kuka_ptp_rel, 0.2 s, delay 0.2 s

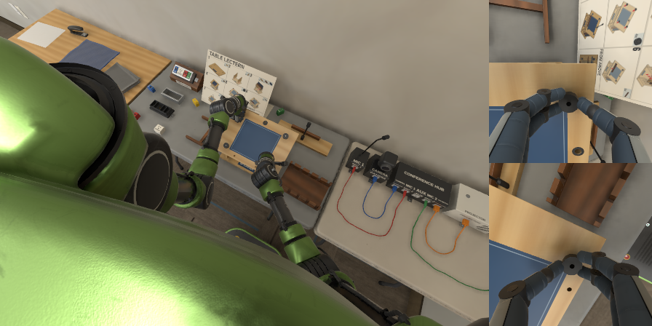R joints -50 6 76 -41 -39 -140, 470 123 901, 29 -4 -95, -84 -49 -24, 16, tips 0 -17 143, 12 17 146, -12 15 145. L joints 19 8 81 33 -36 138, 633 360 956, 33 2 -94, 94 -9 33, 16, tips 0 17 144, 12 -15 146, -12 -17 146. Torso joints 810. Base. Camera 86 32 1792, 36 20 -91, 50 -87 0

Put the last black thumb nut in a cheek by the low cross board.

R: PTP_REL {A1 0.09, A2 0.32, A3 -0.97, A4 -0.50, A5 0.54, A6 0.60}
R: GRIP(1.2)
L: PTP_REL {A1 -0.02, A2 0.06, A3 -0.12, A4 0.04, A5 0.07, A6 -0.04}
L: GRIP(0.7)
